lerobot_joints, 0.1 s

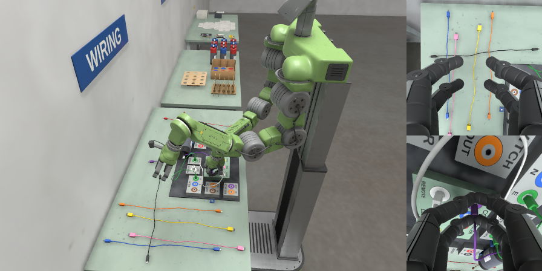R joints -51 -18 70 32 21 -113 66, 366 42 866, 12 -29 -95, 93 38 1, 0, tips 18 -3 145, 18 6 146, -18 8 146, -18 -8 146. L joints 20 -11 77 59 53 -127 119, 566 336 1123, 41 0 -91, 0 -100 0, 29, tips 18 23 147, 18 -23 147, -18 -23 147, -18 23 147. Torso joints 822. Base. Camera 325 1163 1925, 7 -80 -59, -100 -8 0
{"right_j1.pos": -50.7, "right_j2.pos": -18.4, "right_j3.pos": 70.4, "right_j4.pos": 31.9, "right_j5.pos": 20.8, "right_j6.pos": -112.8, "right_j7.pos": 66.0, "right_grip.pos": 0, "right_thumb_x.pos": 18.4, "right_thumb_y.pos": -2.7, "right_thumb_z.pos": 144.9, "right_index_x.pos": 18.4, "right_index_y.pos": 5.7, "right_index_z.pos": 146.0, "right_middle_x.pos": -18.4, "right_middle_y.pos": 7.7, "right_middle_z.pos": 146.5, "right_ring_x.pos": -18.4, "right_ring_y.pos": -7.6, "right_ring_z.pos": 146.4, "left_j1.pos": 19.6, "left_j2.pos": -11.3, "left_j3.pos": 77.2, "left_j4.pos": 59.0, "left_j5.pos": 53.2, "left_j6.pos": -127.4, "left_j7.pos": 118.8, "left_grip.pos": 23, "left_thumb_x.pos": 18.4, "left_thumb_y.pos": 22.8, "left_thumb_z.pos": 146.8, "left_index_x.pos": 18.4, "left_index_y.pos": -22.7, "left_index_z.pos": 146.8, "left_middle_x.pos": -18.4, "left_middle_y.pos": -22.7, "left_middle_z.pos": 146.6, "left_ring_x.pos": -18.4, "left_ring_y.pos": 22.8, "left_ring_z.pos": 146.8, "t1.pos": 822.0, "forward.pos": 0.0, "left.pos": 0.0, "turn_left.pos": 0.0}

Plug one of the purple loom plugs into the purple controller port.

{"right_j1.pos": -50.3, "right_j2.pos": -18.1, "right_j3.pos": 69.2, "right_j4.pos": 31.8, "right_j5.pos": 20.3, "right_j6.pos": -111.2, "right_j7.pos": 65.1, "right_grip.pos": 0, "right_thumb_x.pos": 18.4, "right_thumb_y.pos": 33.5, "right_thumb_z.pos": 114.4, "right_index_x.pos": 18.4, "right_index_y.pos": -44.1, "right_index_z.pos": 96.4, "right_middle_x.pos": -18.4, "right_middle_y.pos": -42.8, "right_middle_z.pos": 96.7, "right_ring_x.pos": -18.4, "right_ring_y.pos": 43.1, "right_ring_z.pos": 97.1, "left_j1.pos": 19.6, "left_j2.pos": -11.0, "left_j3.pos": 77.1, "left_j4.pos": 58.8, "left_j5.pos": 53.2, "left_j6.pos": -127.4, "left_j7.pos": 118.9, "left_grip.pos": 23, "left_thumb_x.pos": 18.4, "left_thumb_y.pos": 22.5, "left_thumb_z.pos": 146.8, "left_index_x.pos": 18.4, "left_index_y.pos": -22.5, "left_index_z.pos": 146.7, "left_middle_x.pos": -18.4, "left_middle_y.pos": -22.8, "left_middle_z.pos": 146.6, "left_ring_x.pos": -18.4, "left_ring_y.pos": 22.7, "left_ring_z.pos": 146.8, "t1.pos": 821.7, "forward.pos": 0.0, "left.pos": 0.0, "turn_left.pos": 0.0}
